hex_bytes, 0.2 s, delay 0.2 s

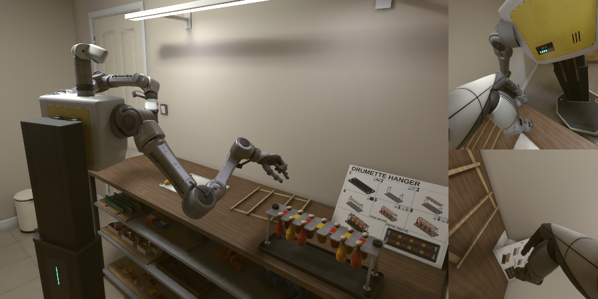R 270 469 1216, 59 63 -51, 71 -11 69, 16, tips 15 28 134, 16 74 136, 7 47 80, -11 43 71. L -372 303 1455, 0 100 0, -27 0 96, 35, tips 14 -25 134, 25 -77 136, 7 -76 135, -11 -44 71. Base. Camera 691, 0 27 96, 100 -2 0

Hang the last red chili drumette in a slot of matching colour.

A189006A867A9096F7D7D800800800800800800800800800800800800800800800800800800A9C800800800800800800800800800800800800800800800
